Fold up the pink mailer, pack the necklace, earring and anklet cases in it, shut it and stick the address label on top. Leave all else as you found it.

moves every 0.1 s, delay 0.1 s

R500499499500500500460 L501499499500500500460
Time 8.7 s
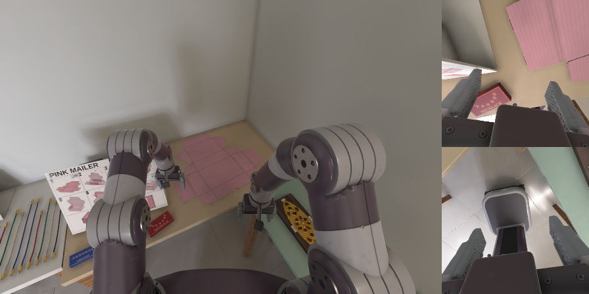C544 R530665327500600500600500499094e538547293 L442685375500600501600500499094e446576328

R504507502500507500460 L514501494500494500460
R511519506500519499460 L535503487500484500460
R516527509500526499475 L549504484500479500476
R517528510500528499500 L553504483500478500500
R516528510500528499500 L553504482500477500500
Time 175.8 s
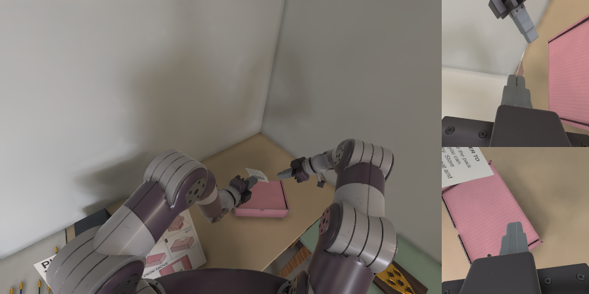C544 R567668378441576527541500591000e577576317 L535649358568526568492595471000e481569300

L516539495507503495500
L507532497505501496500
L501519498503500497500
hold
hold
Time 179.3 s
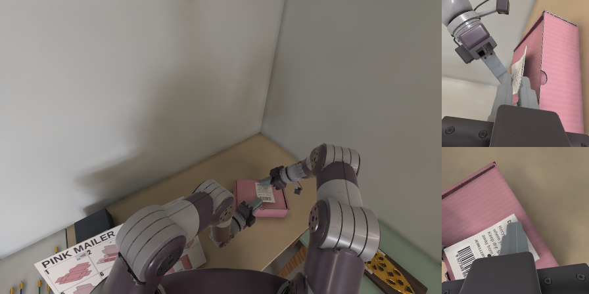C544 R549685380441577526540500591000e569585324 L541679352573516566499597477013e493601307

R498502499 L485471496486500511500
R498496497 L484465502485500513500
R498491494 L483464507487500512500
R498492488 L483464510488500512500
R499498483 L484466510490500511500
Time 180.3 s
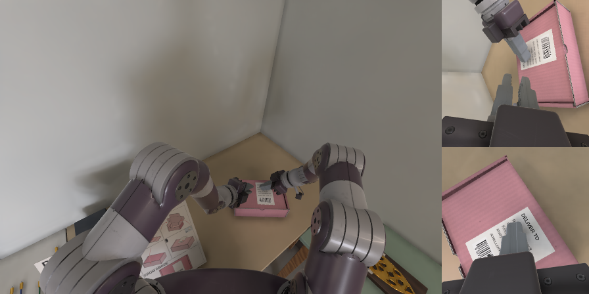C544 R549685374441577526540500591000e569583322 L529655354563555555473582449013e476561297

R500491494
R499492486
R498498479
R498505484
R499509493
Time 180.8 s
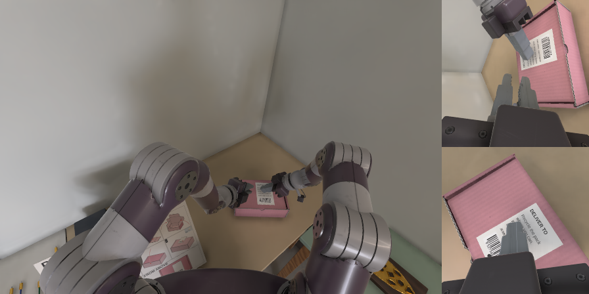C544 R548683368441577526541500591000e569579319 L529655354563555555473582449013e476561297

R499507498
R499501499
R499496498
R499491494
R499492487
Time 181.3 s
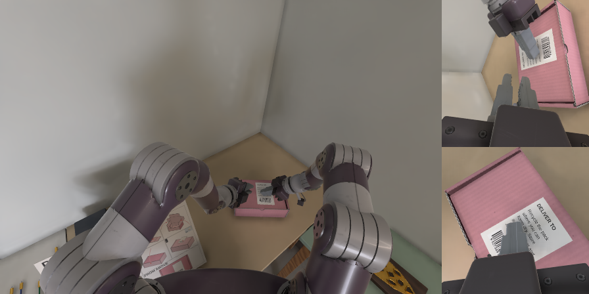C544 R548685367441577526540500591000e570580319 L529655354563555555473582449013e476561297

R499498482
R499505487
R499509495
R499507499
R499501499
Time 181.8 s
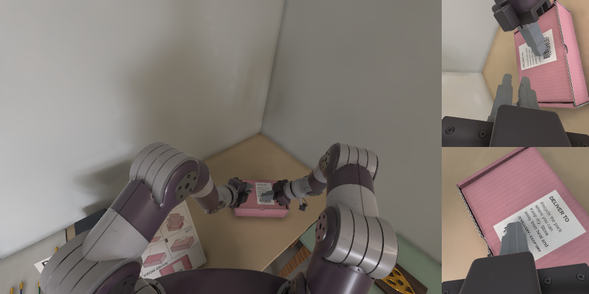C544 R548685361441577526540500591000e570579317 L529655354563555555473582449013e476561297

R499496497
R499491494500500500500
R499492490
R498498487
R499505491
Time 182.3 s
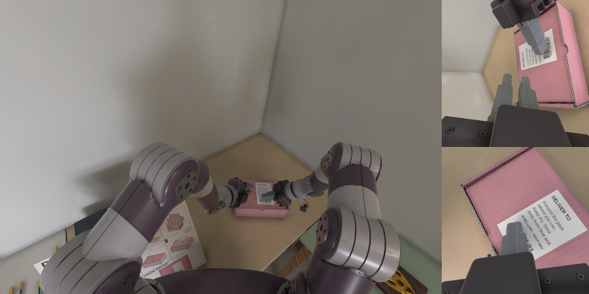C544 R548683359441577526541500591000e570576315 L529655354563555555473582449013e476561297

R499509496
R499506498
hold
R499495499 L499499499
R502488499
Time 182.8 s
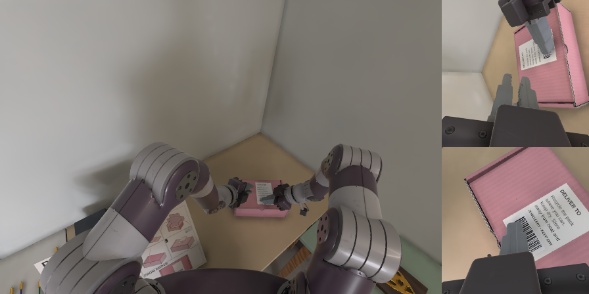C544 R548685357441576526540500591000e571578315 L529655354563555555473582449013e476561297

R514478502
R524474503
R518483502
R506494501
hold
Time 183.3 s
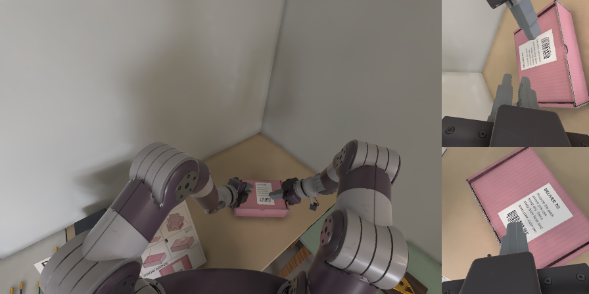C544 R555676357441577526541500591000e573572311 L529655354563555555473582449013e476561297

hold
R504494499500500500540 L495494500500500500540
R511489498500500500540 L491489501500500500540
R516486498500500500540 L490487501500500500536
R520483499500500500530 L491487501
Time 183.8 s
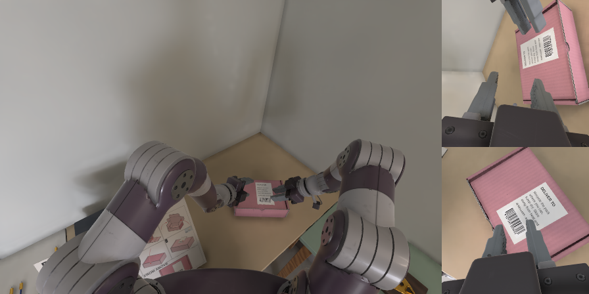C544 R558674357441577526541500591040e574570310 L527653354563555555473582449053e474559296

R525479500 L491488502
R529476499 L490488502
R532474499 L490488502
R530475499 L491488501
R518485499 L494492501
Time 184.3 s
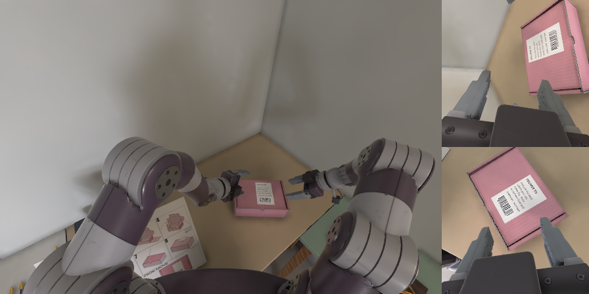C544 R573662357441577526541500591070e580566305 L522646356563555555473582449070e469554294

R505495499
hold
L499499499
hold
hold
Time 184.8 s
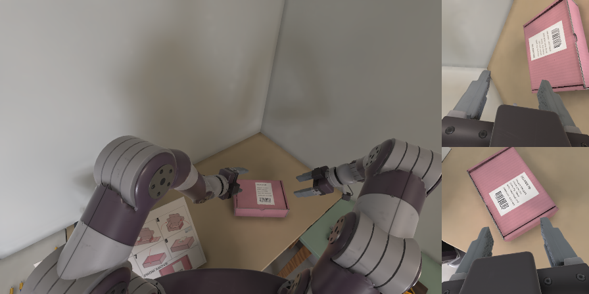C544 R578659357441577526541500591070e582565304 L521645356563555555473582449070e468553293

L499499498
L499499498
hold
hold
hold
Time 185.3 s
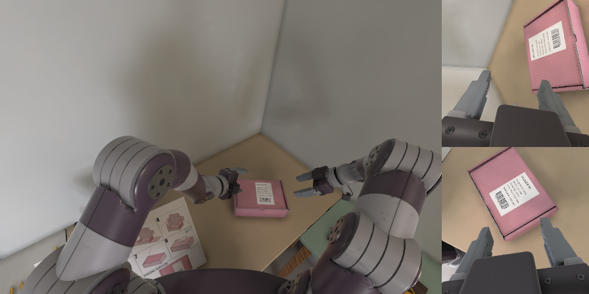C544 R578659357441577526541500591070e582565304 L521644356563555555473582449070e468553293

hold
hold
hold
hold
hold
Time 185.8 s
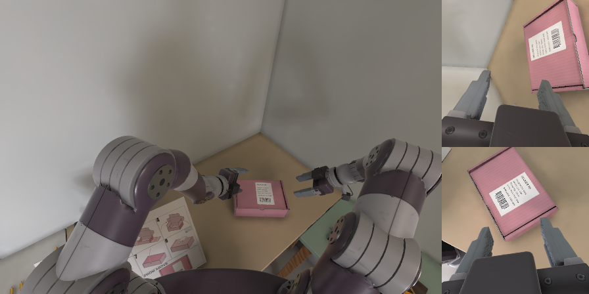C544 R578659357441577526541500591070e582565304 L521644356563555555473582449070e468553293

done
